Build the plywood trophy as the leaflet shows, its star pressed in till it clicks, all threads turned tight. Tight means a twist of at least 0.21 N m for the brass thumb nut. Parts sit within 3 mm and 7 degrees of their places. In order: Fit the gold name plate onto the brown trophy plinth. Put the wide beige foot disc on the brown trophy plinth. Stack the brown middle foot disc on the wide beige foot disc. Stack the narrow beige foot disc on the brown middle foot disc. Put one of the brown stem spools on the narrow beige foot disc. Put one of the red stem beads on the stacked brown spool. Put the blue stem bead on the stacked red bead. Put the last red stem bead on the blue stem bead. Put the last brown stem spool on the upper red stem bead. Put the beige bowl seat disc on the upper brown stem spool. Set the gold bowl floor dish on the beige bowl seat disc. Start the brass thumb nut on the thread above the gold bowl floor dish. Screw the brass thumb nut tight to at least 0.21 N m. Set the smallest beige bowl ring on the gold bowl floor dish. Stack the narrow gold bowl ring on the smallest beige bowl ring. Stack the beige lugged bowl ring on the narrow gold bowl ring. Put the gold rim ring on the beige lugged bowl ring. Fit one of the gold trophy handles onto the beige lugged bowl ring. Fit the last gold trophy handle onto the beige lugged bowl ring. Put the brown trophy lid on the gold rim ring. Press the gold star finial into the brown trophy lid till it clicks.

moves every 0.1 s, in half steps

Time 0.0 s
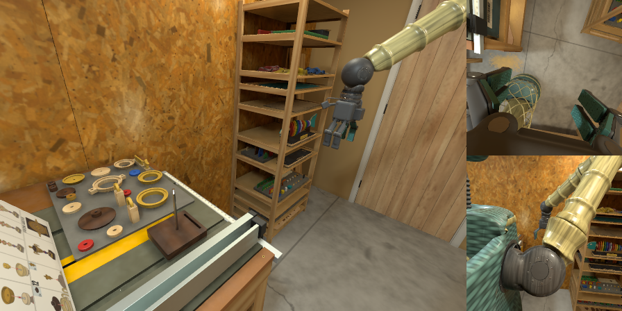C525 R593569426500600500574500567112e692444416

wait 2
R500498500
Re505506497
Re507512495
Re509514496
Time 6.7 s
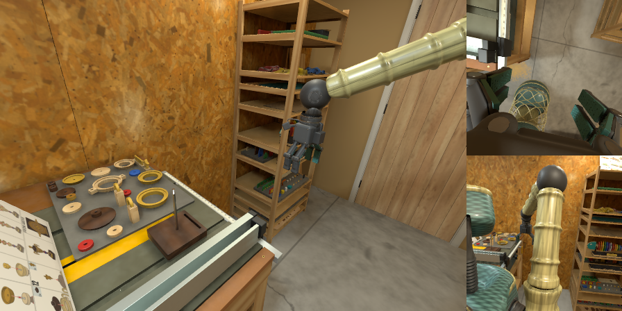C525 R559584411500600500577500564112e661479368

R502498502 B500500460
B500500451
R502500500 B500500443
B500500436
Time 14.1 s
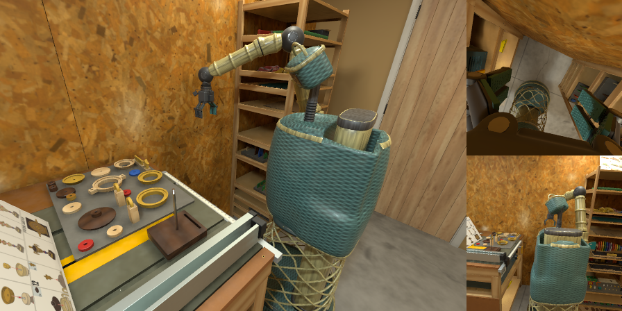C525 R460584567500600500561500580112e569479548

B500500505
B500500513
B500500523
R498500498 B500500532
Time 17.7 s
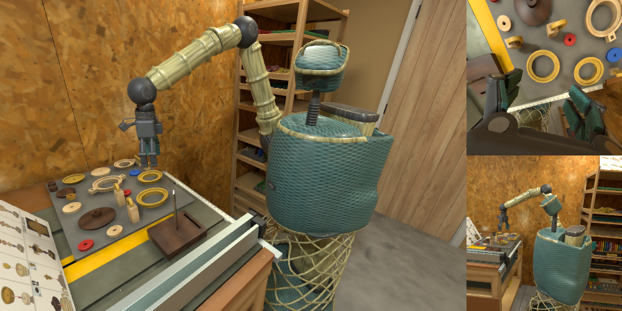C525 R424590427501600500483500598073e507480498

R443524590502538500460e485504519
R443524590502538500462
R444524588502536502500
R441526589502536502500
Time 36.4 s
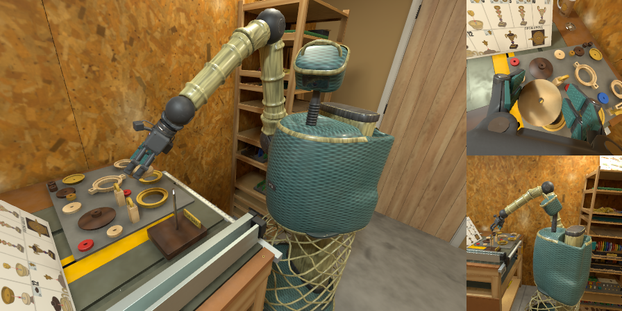C525 R424585401437576486478499598078e530476481

R580476436498480498500
R580476436500480500500e506494528
R582476434500482500500e491496533
R580480436498484498500e490496525
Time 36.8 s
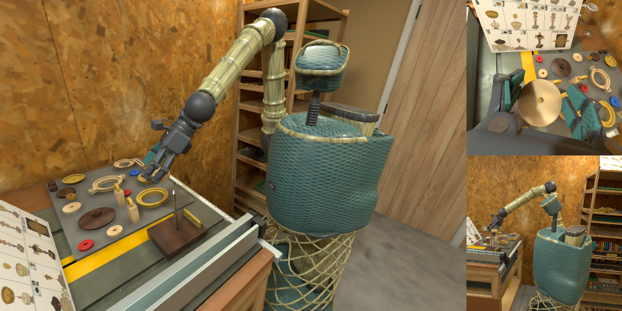C525 R441580387440577478465499594078e533474487

R573484440498488498500e495498511
R565488447498490500500e498500500
R546498461e501502494
R527506479e502502490
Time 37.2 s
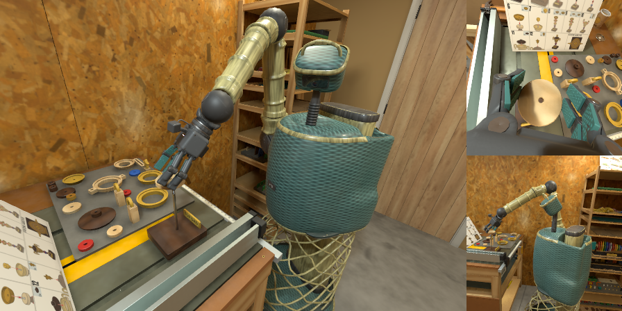C525 R454579377441577474459500591078e533474487

R510506492e499502494
Re498500498
R500500500
hold
R502502500
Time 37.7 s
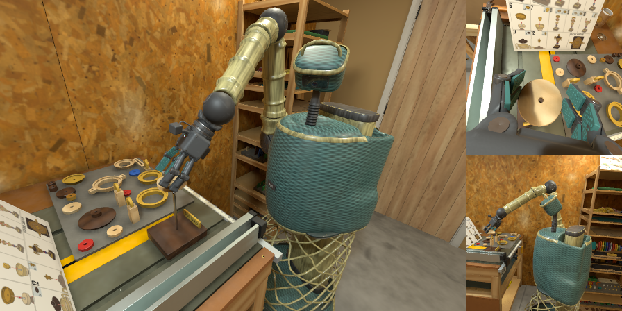C525 R454579377442577473459501591078e533474486

R502508500502500498500e492502500
R503512503e483504502
R502516502e481504504
R502516502e482502500
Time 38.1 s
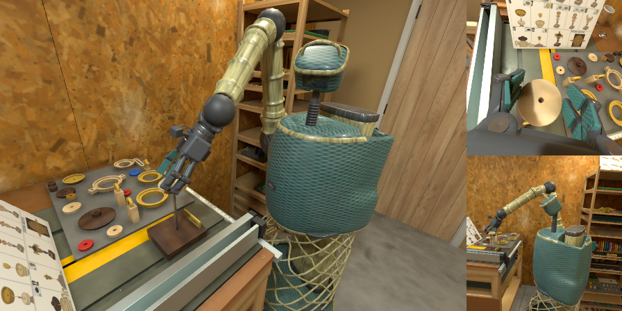C525 R455582377442577474459500591078e531475486

R502516500e480502500
R500518500e480504498
R500532500e473508492
R500550500e464512486
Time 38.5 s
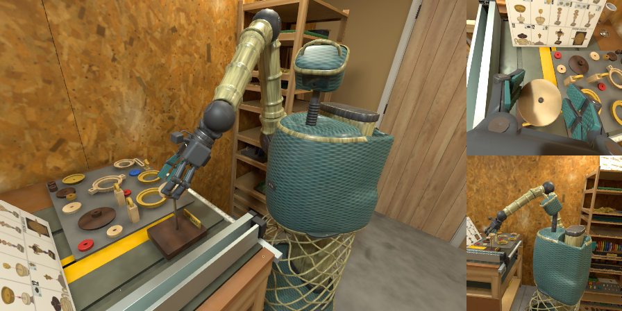C525 R455586377442577474459500591078e526475485

R500560500e452516483
R502564500e439522487
R502566500e433526487
R502568500e425530486
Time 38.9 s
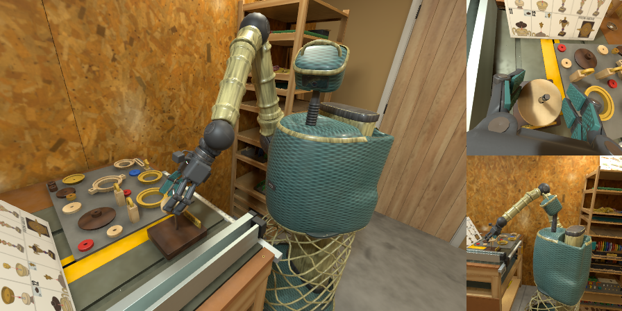C525 R455600377442577474459500591078e514480482

R502566498e430530482
R502566498500500500500e460524469
R502562500e486518460
R502554498e497516458
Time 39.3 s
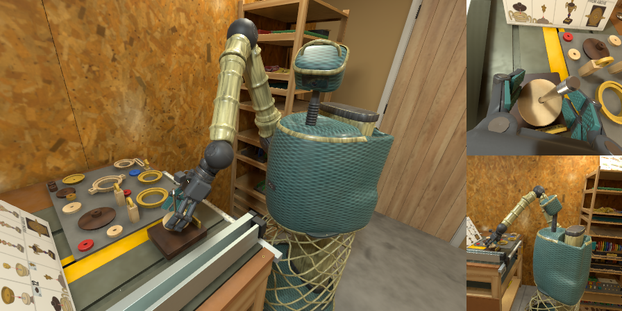C525 R455615377441577474460500591078e505485476

R502538498
R502522500
R502508500
R500502498500500500512
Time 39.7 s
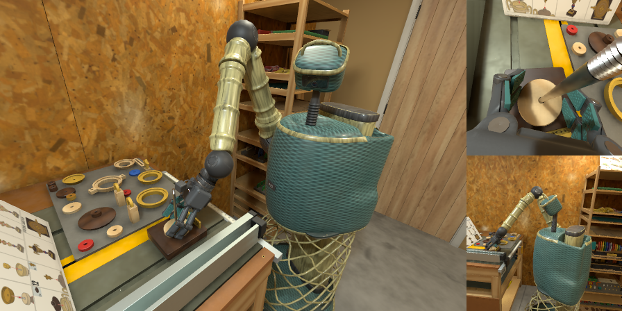C525 R455621377441577474459500591078e505487471

hold
hold
hold
hold
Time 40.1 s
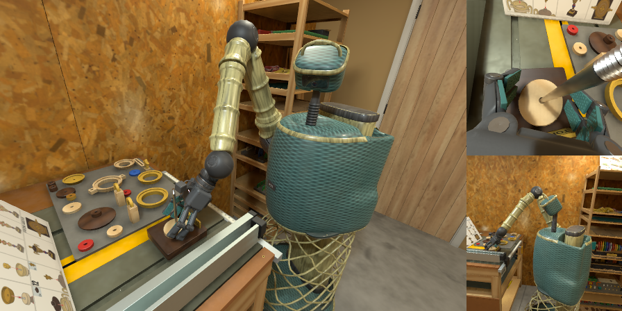C525 R455621377442577474459500591090e505487471

hold
R500486500
R500468502
R500440502500504500500e507484541
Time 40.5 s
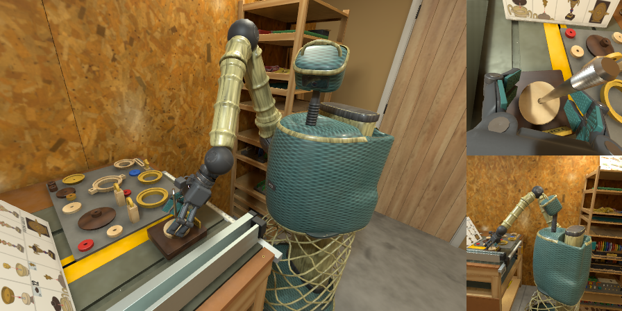C525 R455616377441577475460500592090e505486473

R497416503500506500500e506480555
R491400504500510500500e505480561
R482396508500514500486e504484558
R466412513500514500500e497490549
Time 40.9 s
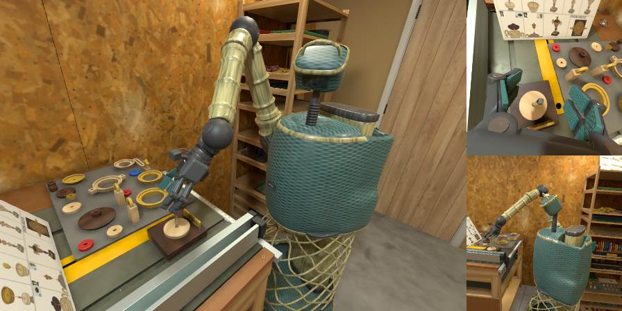C525 R452595379440577479468500595078e507482486

R446436521500514500500e490498535
R424470530500516500500e479506520
R408498537502518500500e469512510
R401510540502518502500e465516502
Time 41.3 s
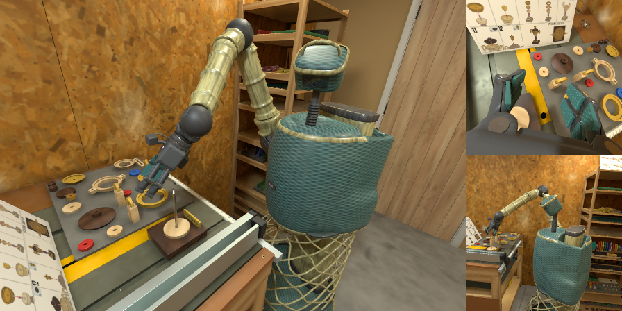C525 R437589385438577486478499598076e502483492

R399510541500518502500
R398510543500518502500
R398512543500518502500e461520502
R398512543500518502500e456524503
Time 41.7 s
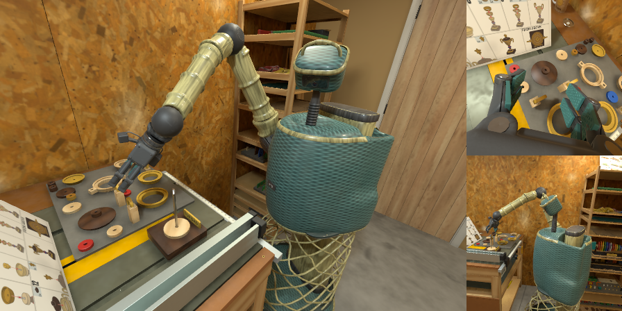C525 R415592394437577495491499600076e493487493

R396510545500518500500e457524501
R398510543500518500500e458526497
R399510541502518502500e458528495
R396510543502518502500e456530494
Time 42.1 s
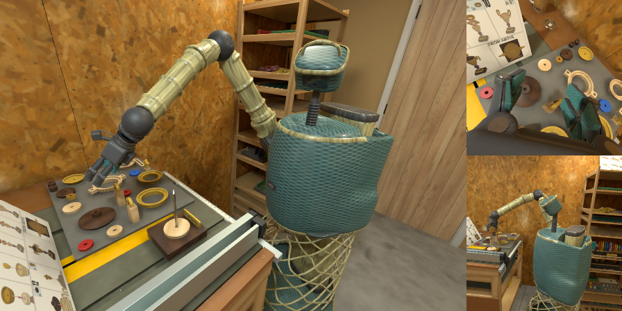C525 R390594405437577505507499600076e483493493

R398510543500518502500e456532494
R401510542500518502500e456534494
R399510541500518502500e452538494
R397512541500518502500e453540492
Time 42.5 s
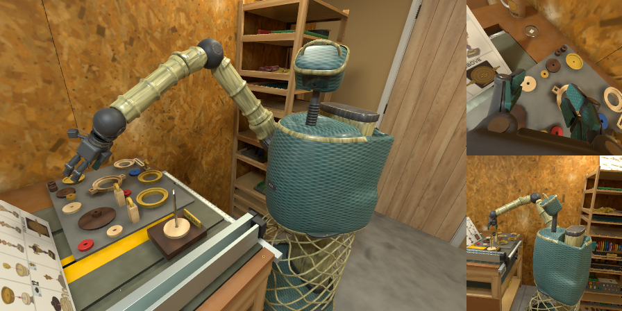C525 R367597414438577514520499598076e473500492

R396512543500518502500e453544490
R398510543502518502500e453548490
R401510542502516502500e452552487
R405522538500516502500e452554485
